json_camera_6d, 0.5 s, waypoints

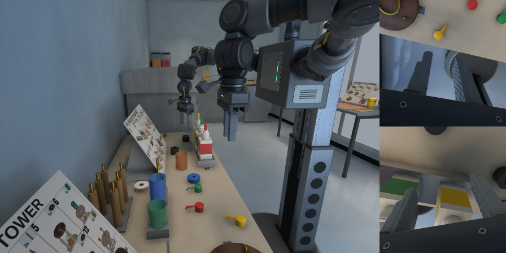R -22 -15 1153, 2 96 29, -54 -24 81, 70. L 109 22 560, 1 96 29, -14 -28 95, 28. Base. Camera 486, -1 -96 -29
{"right": {"position": [-0.022, -0.015, 1.153], "rotation": [-0.844, 0.170, -0.508, -0.536, -0.237, 0.811], "gripper": 0.070}, "left": {"position": [0.109, 0.022, 0.560], "rotation": [-0.991, 0.045, -0.128, -0.136, -0.282, 0.950], "gripper": 0.028}, "base": [0.000, 0.000, 0.000]}

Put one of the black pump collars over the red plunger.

{"right": {"position": [-0.087, 0.095, 1.146], "rotation": [-0.844, 0.161, -0.511, -0.536, -0.241, 0.809], "gripper": 0.070}, "left": {"position": [0.110, 0.021, 0.560], "rotation": [-0.991, 0.045, -0.128, -0.136, -0.282, 0.950], "gripper": 0.028}, "base": [0.000, 0.000, 0.000]}
